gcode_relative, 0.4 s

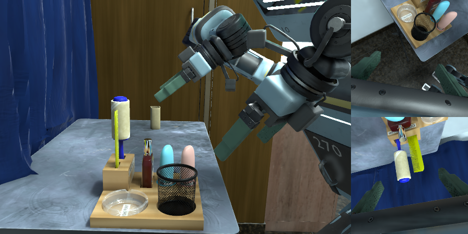R 541 -125 256, 73 -25 -64, 32 95 0, 110. L 480 173 224, 30 -51 -80, -86 -51 0, 110. Base. Camera 712 589 373, -26 -94 -24, -96 27 3

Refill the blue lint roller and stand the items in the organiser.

M2
